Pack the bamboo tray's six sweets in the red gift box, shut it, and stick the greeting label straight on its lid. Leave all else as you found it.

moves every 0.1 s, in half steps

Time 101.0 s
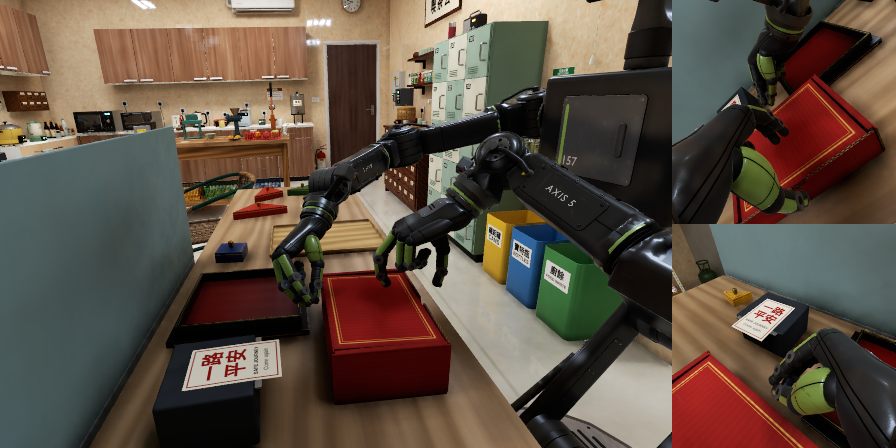C518 R491577383528579445411500454000t515541624i524550625m506550625r490541561l479540554e543532482 L530570383489599500599511502069t515496624i523410625m506413626r490460566l478461559e593550320

R513434524502500508500 L459444452498494515500
R533442543502500515500 L445454437498492520500
R549458559503500518500 L438464433497490524500e517482471
R557470569504500521500 L432470434498490527500
R558478570505500524500 L429476436498490527500
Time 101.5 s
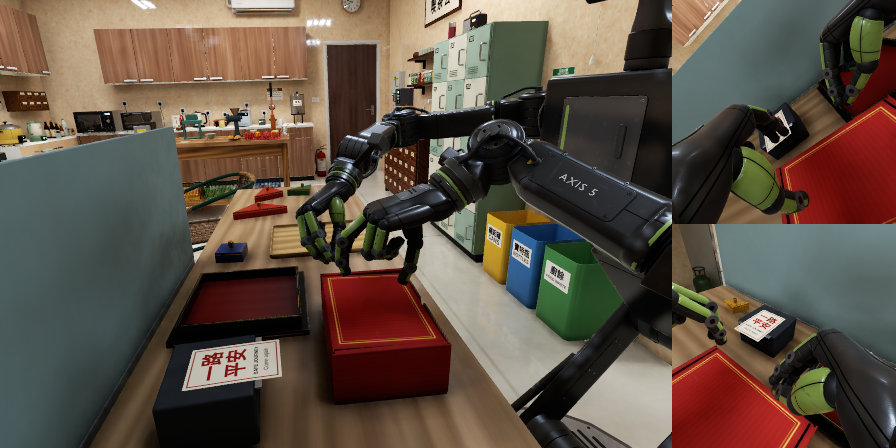C518 R501565396514584447412486454000t515541624i524550625m506550625r490541561l479540554e544523501 L513560366470595496595530509070t515496624i523410625m506411625r490460566l478461559e596545314

R555480563504500521500 L427480438497490528500
R545486550502500515500 L427488443497490528500
R531490535503500511500 L428494450498490527500
R518494517 L441498462498492522500e495508509
L459502475497494517500
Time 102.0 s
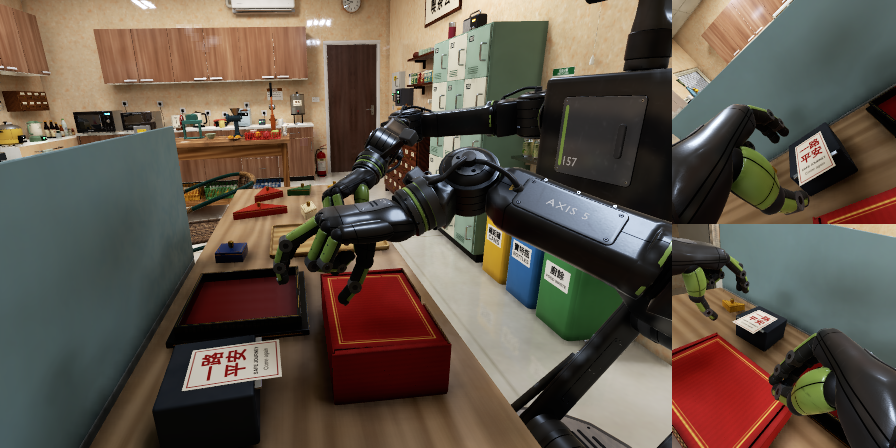C518 R508562406504586449414477455000t515541624i524550625m506550625r490541561l479540554e551523515 L494557353450586490585551516070t515496624i523410625m506411625r490460566l478461559e597547314

L479500488
hold
L502496501501500503500
hold
hold
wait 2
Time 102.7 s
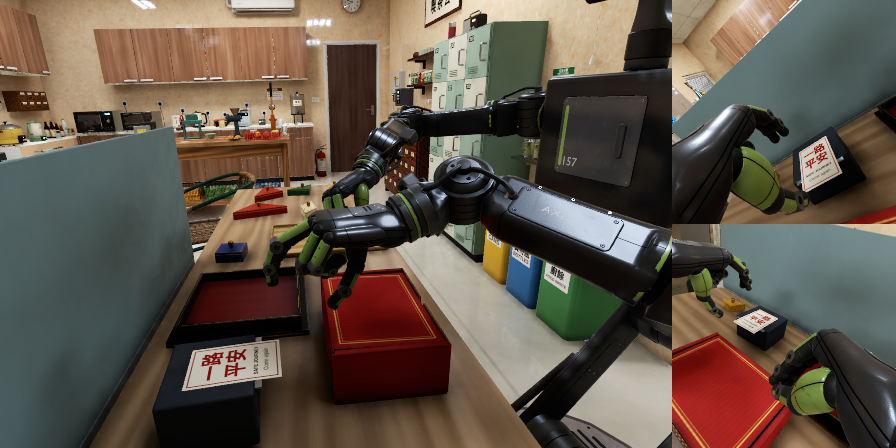C518 R508562406505586449414478454000t515541624i524550625m506550625r490541561l479540554e551523515 L492557352448585490583553516070t515496624i523410625m506411625r490460566l478461559e597548314

L492514498t500488500i500512500m500512500
L481532496
L473548495t500488500i500512500m500512500
L469556493t500491500i500505500m500505500
L472558493t500498500i500505500m500505500
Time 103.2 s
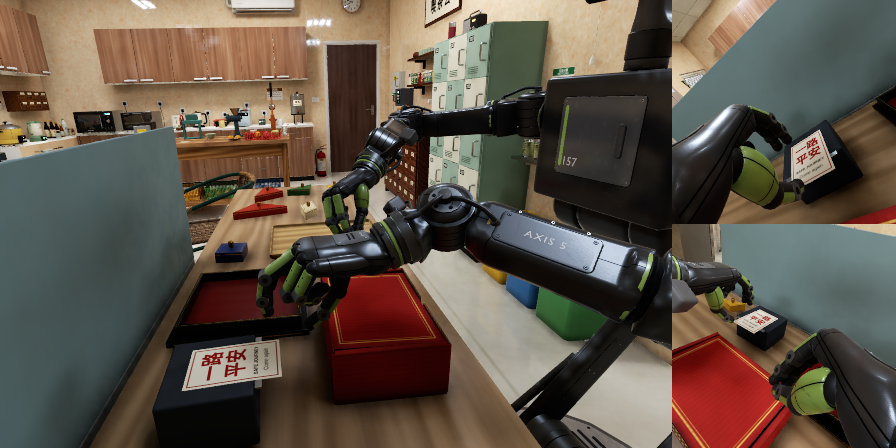C518 R508562406505586449414478454000t515541624i524550625m506550625r490541561l479540554e551523515 L486567350448585490583553516042t515482624i523424625m506425625r490460566l478461559e596551318

L478554494t500498500i500504500
L488546497t500498500i500501500
L494536499501500503500t501485497i500506499m500507498r500500498l501500499e501512510
L496524500499500513500t500495499i500503499m500503499r499500500l501500500
L494512499496500523500t501487497i499508499m500507498r500500498l500500499
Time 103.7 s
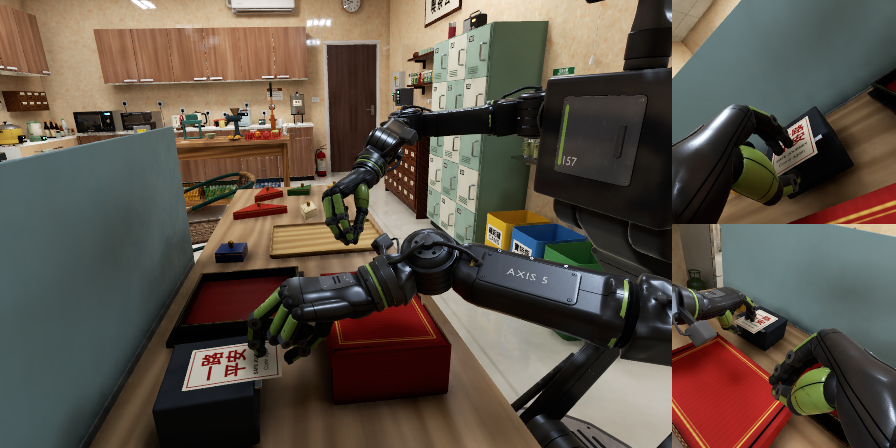C518 R508562406505586449414478454000t515541624i524550625m506550625r490541561l479540554e551523515 L482579349445583490581556516025t516472623i523431625m506432624r490460565l479461559e596556322

L494504499495500527500t499506501i500498501m500497501r500500501l500500501
L494498499494500529500
L497500501496500519500
L500500500
L501496498
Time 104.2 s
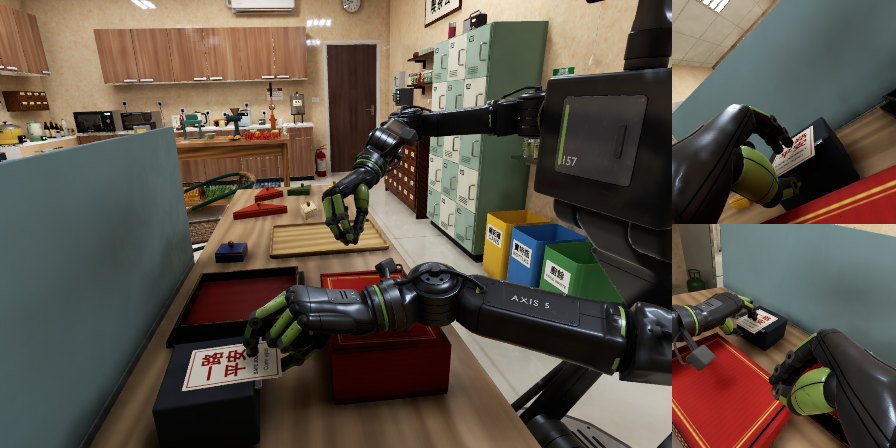C518 R508562406505586449414478454000t515541624i524550625m506550625r490541561l479540554e551523515 L480579349431571487570570513033t515477624i523429626m506429625r490460566l479461559e600564325

hold
hold
hold
L503496499
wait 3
Lt500496500i500506500m500505500
hold
Lt500496501i500506500m500505500
Lt500497500i500506499m500505500
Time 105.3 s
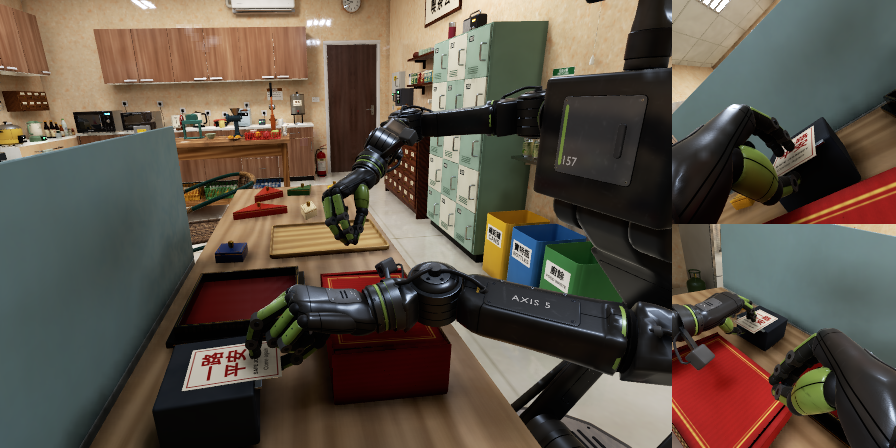C518 R508562406505586449414478454000t515541624i524550625m506550625r490541561l479540554e551523515 L480579349431571487570570513024t515474624i523435626m506434625r490460566l479461559e600564325

Lt500496500i500506500m500505500
L503498499t500495500i500505500m500505500
Li500505500m500505500
Lt500496500i500506500m500505500
Lt500495500i500505500m500505500
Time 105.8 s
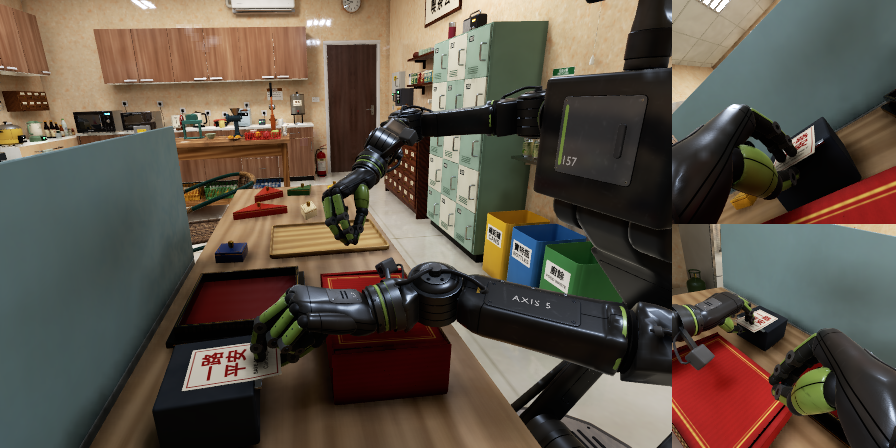C518 R508562406505586449414478454000t515541624i524550625m506550625r490541561l479540554e551523515 L480579349431571487570570513010t515468624i523444626m506442625r490460566l479461559e600564325

Lt500495500i500506500m500505500
Lt500494500i500501500m500505500
Lt500497499i500503499m500501499
Lt501493498i499505498m500503498r500500499l500500499
Lt501492497i499506498m500504497r500500497l500500498
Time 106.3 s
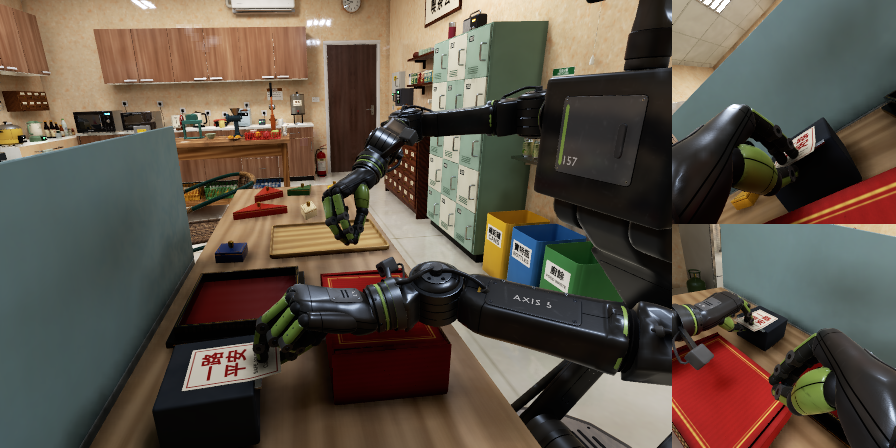C518 R508562406505586449414478454000t515541624i524550625m506550625r490541561l479540554e551523515 L480579349431571487570570513005t515465625i524446626m506445626r490460566l479461559e600564325

L503490499500500504500l500500497
L504476500499500513500r500500497
L512458503497500521500i498507498m500503499r500500497l501499498e513510498
L523436504495500527500t500495499i498506498m500503499r500500497l501499498
L526420506494502529500t500494498m500503499r500500497l500499498
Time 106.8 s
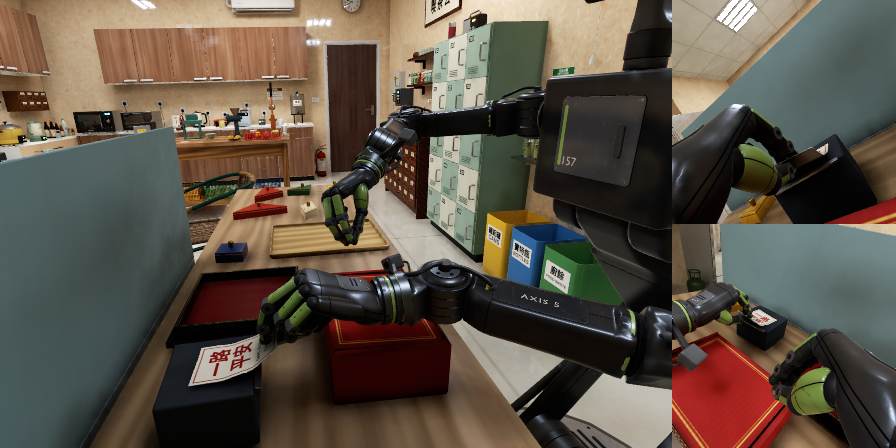C518 R508562406505586449414478454000t515541624i524550625m506550625r490541561l479540554e551523515 L481570349422560485559580512000t515461623i523450625m506448624r490460561l479460555e603566325

L524410507494504529500t501492498i499505498m500504499r500500497l500500498
L533424519496506526500l500500498e517506491
L555458540498506520500m499504498r500499498l500499498e529516494
L575488558499504513500t501491497i499506498m499505498l500499498e539526500
L583502564499504509500r500499498
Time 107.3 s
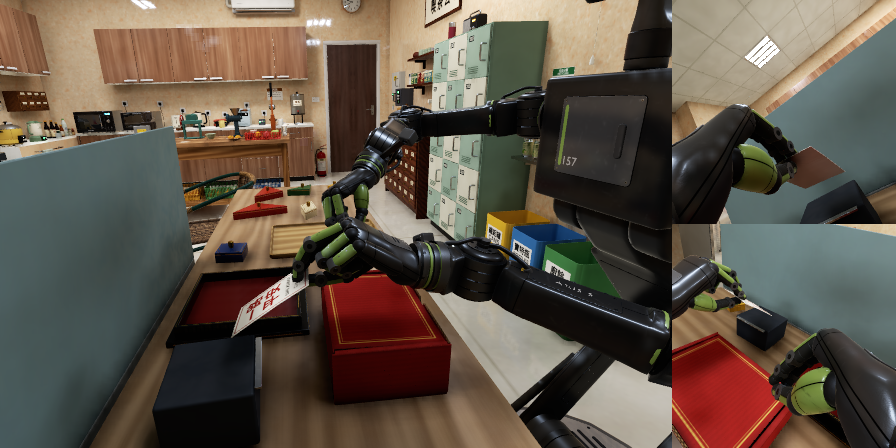C518 R508562406505586449414478454000t515541624i524550625m506550625r490541561l479540554e551523515 L493555357411543487542590506000t515461624i524450625m506448625r490459558l478459552e610570323

L583508564500504504500
L580512564498504503500
L579512563500504504500r499498499e536528514
L577510562500502504500e535526516
L567508552500502504500e530522516
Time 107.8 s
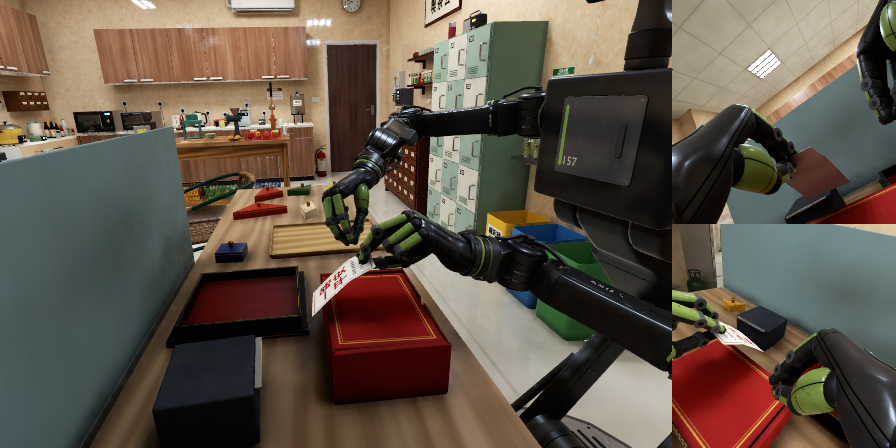C518 R508562406505586449414478454000t515541624i524550625m506550625r490541561l479540554e551523515 L514558374408539490538592504000t515461624i524450625m506449625r490457556l478458551e621578326

L551506540
L532504524
L514500511500502500500
hold
hold
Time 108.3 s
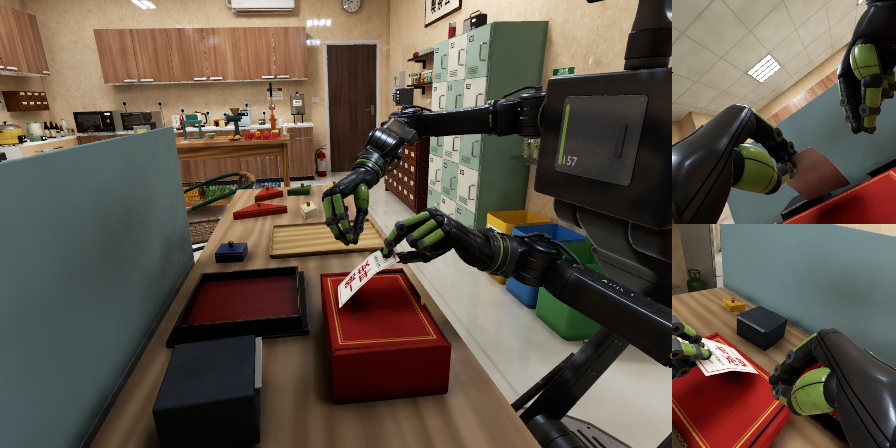C518 R508562406505586449414478454000t515541624i524550625m506550625r490541561l479540554e550523515 L522559380408538491538593504000t515461624i524450625m506449625r490457556l478458551e624580328

hold
L502504501506492501500
R502498497 L502512501513484501500
R503504483 L503520502512488500500
R502510466 L506524501504496498500
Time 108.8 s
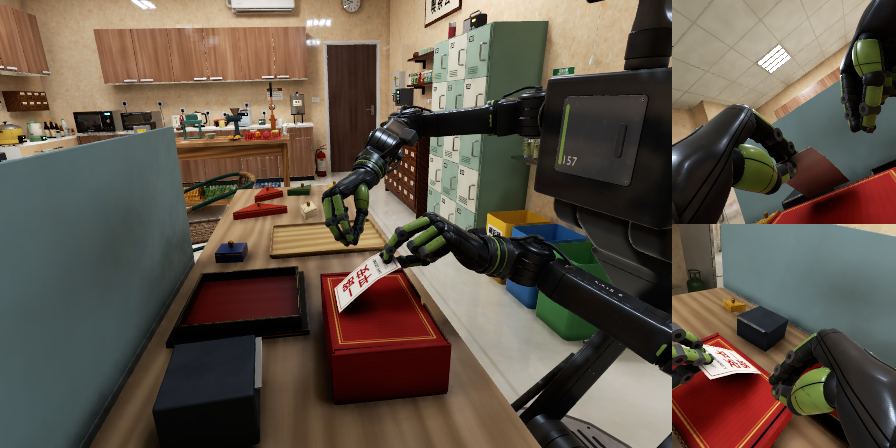C518 R508563405505586449414478454000t515541624i524550625m506550625r490541561l479540554e550523513 L522562381409538487537592512000t515461624i524450625m506449625r490457556l478458551e625583334

R501514447 L510526499500500496500
R501516436 L514528499500500493500
R503516429 L516526500501500491500
R502518431 L514522499501500491500
R502518434 L513522501502500492500
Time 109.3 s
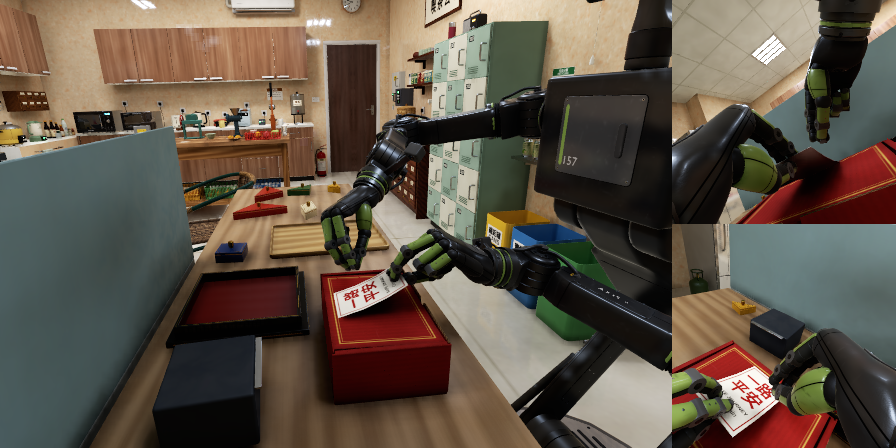C518 R508568388505586449414478454000t515541624i524550625m506550625r490541561l479540554e545528499 L525570381411544487543590513000t515461624i524450625m506449625r490457556l478458551e629584334

R502522438 L511520502501500494500e505500496
R502526457 L506510501500500496500
R502532478
R501532494
R500526500
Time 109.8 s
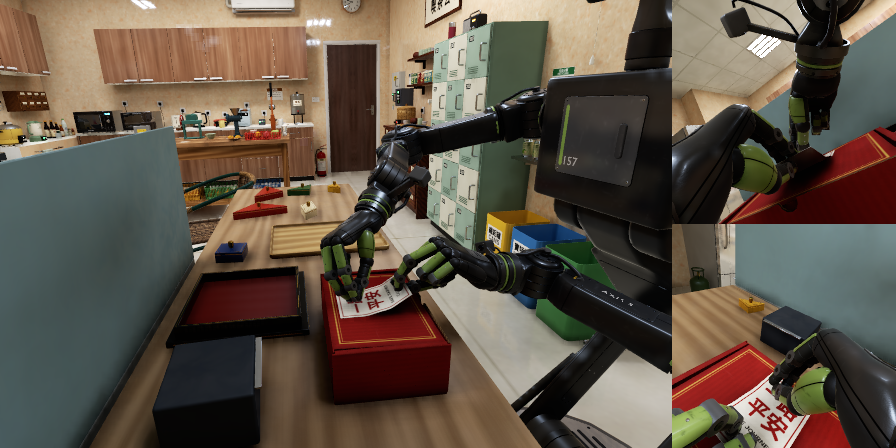C518 R508576378505586449414478454000t515541624i524550625m506550625r490541561l479540554e544534489 L526573381413547487546588514000t515461624i524451625m506449625r490457556l478458551e630584333

R502516501
Rm500499500
hold
hold
hold
hold
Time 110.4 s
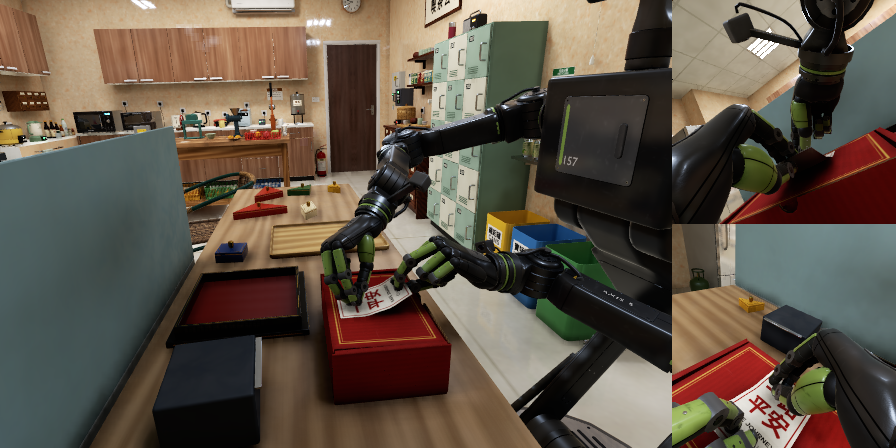C518 R508577378504586448414477455000t515541624i524550625m506549624r490541561l479540554e544535488 L526573381413547487546588514000t515461624i524451625m506449625r490457556l478458551e630584333

L501500503
hold
hold
hold
Lt501496499i499503499m500502499
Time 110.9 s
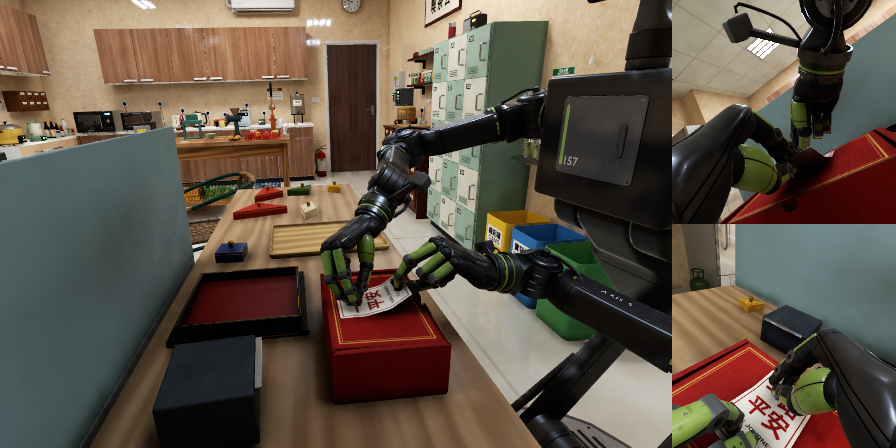C518 R508577378504586449414477455000t515541624i524550625m506549624r490541561l479540554e544535488 L526573381413547487546588514000t515461624i524451625m506449625r490457556l478458551e630584333

Lt501500500i500501500m500501500
Lt500502500i500498500m500498500
Lt500504500i501495500m500495500
Lt500508500i501488500m500490500r500501502l500501502
Lt501509500i501486499r501503503l500501504
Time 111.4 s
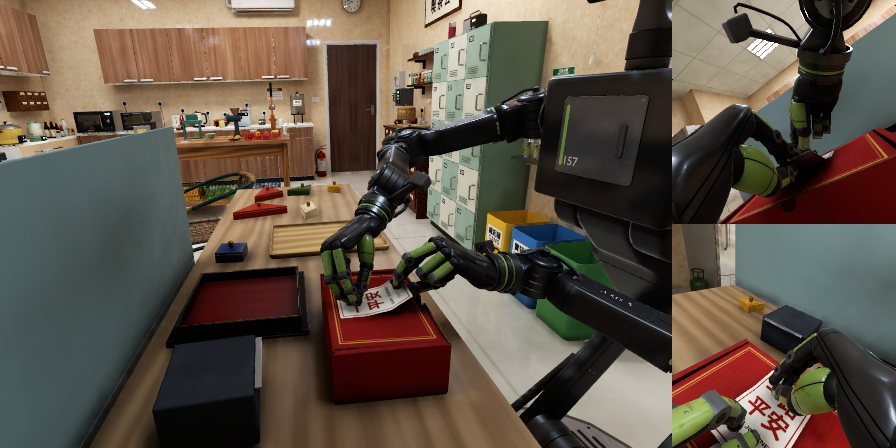C518 R508577378504586449414477455000t515541624i524550625m506549624r490541561l479540554e544535488 L526573381413547487546588514006t514466624i525447626m506443625r490457556l478459552e630585333

Lt501509500i500490500r500501505l500501502
Lt502506500i499496500m500498500r500501503l501502503
L500496500500500493500r500500502l501502503
L498496499503500479500r500500502l501501503
L498494499504500470500r500500502
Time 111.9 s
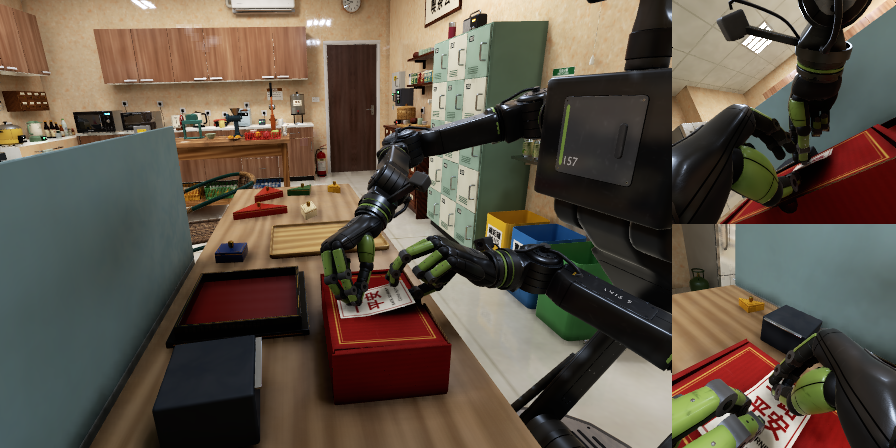C518 R508577378504586449414477455000t515541624i524550625m506549624r490541561l479540554e544535488 L526573381416553487552584514022t515475624i524438625m506438625r490459562l479461557e628584333

L498496499503500464500t501499500r500500502l500500502
L497496501502500462500t501499501r500500502
L497498501504500463500t501498501r500500502
Rm500500501 L496498500503500464500r500500502l500500501e451484504
L496498500503500464500
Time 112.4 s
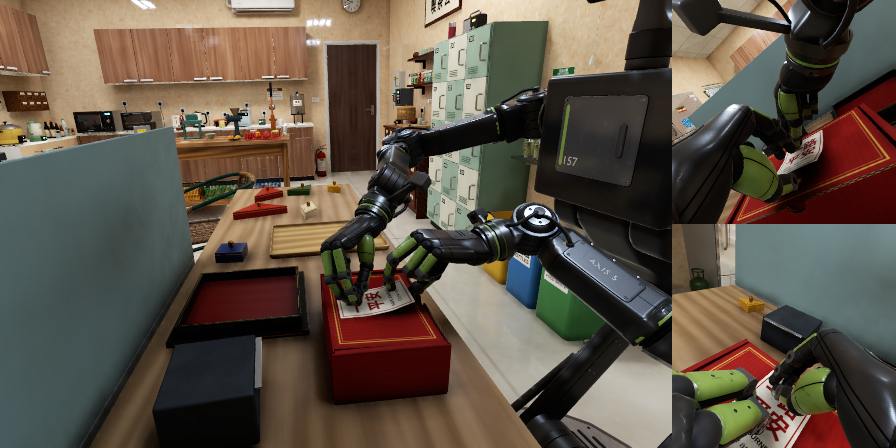C518 R508577378504586449414477455000t515541624i524550625m506549624r490541561l479540554e544535488 L525574380439578489576562517020t516473625i524438625m506438625r490459565l478461559e618582334

L494498499504500463500t500499500
L496500500504500463500t500499500
L497500501503500464500
L497500501503500464500t499499499
L502498501502500469500
